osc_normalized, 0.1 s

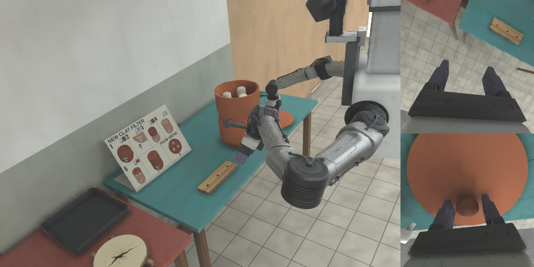R 524 -583 52, 1 0 -100, -26 -97 0, 57. L 424 301 379, 47 0 -88, 0 -100 0, 70. Base. Camera 83 1254 1086, 40 -76 -51, -91 -38 -14

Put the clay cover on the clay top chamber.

[0.000, -0.001, -0.006, 0.000, 0.000, 0.000, 0.41, 0.000, 0.000, 0.000, 0.000, 0.000, 0.000, -0.49, 0.000, 0.000, 0.000]
